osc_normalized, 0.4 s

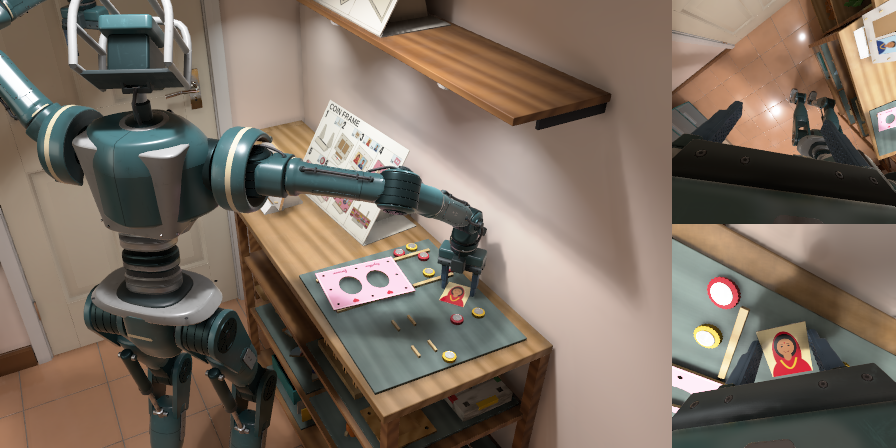R 286 -663 820, -1 0 -100, -15 -99 0, 64. L 338 336 1323, 0 0 -100, 0 -100 0, 110. Base. Camera -1037 -768 1879, 79 26 -55, 30 -95 -1

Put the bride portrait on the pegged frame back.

[-0.009, 0.012, 0.093, 0.000, 0.000, 0.000, -0.11, 0.000, 0.000, 0.000, 0.000, 0.000, 0.000, -1.00, 0.000, 0.000, 0.000]
